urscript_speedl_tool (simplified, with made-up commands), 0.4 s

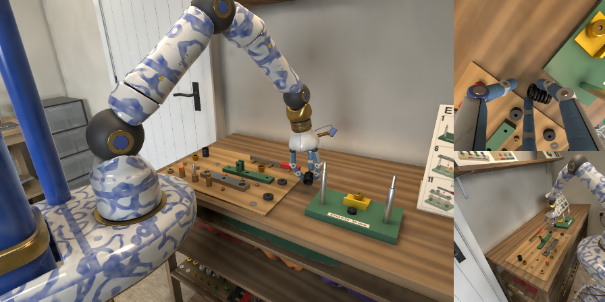R 239 400 770, 20 98 2, -45 11 -88, 35, tips 0 -31 147, 21 11 152, -20 10 151. Base. Camera 464, -2 38 93, 100 6 0

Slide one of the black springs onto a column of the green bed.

speedl(in_tool([0.012, -0.024, 0.003, 0.39, 0.52, 0.69]), a=5)
rq_move(219)
set_thumb([0.000, 0.000, 0.000])
set_index([0.000, 0.000, 0.000])
set_middle([0.000, 0.000, 0.000])
set_base([0.000, 0.000, 0.000])
